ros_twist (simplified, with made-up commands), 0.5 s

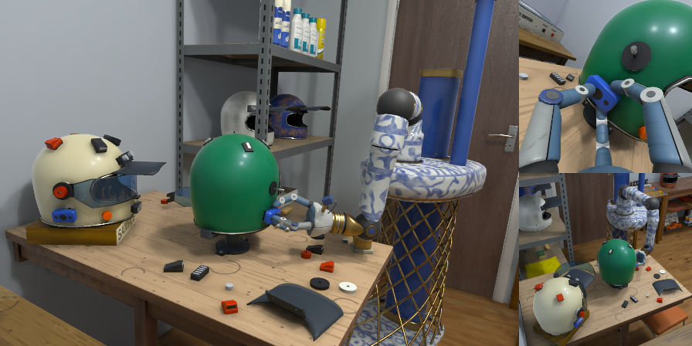R 625 -13 124, 80 -59 10, -60 -79 12, 31, tips 0 -26 145, 22 4 145, -22 5 145. Base. Camera 1254 649 429, -63 -74 -21, -77 64 5

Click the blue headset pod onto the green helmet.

twist: {linear: {x: 0.016, y: 0.047, z: -0.007}, angular: {x: 0.00, y: 0.00, z: 0.00}}
gripper: {position: 0.033}
thumb: {thumb_x: 0.000, thumb_y: -0.013, thumb_z: 0.001}
index: {index_x: 0.017, index_y: 0.002, index_z: 0.003}
middle: {middle_x: -0.016, middle_y: 0.004, middle_z: 0.003}
cmd_vel: {linear: {x: 0.000, y: -0.001}, angular: {z: -0.009}}
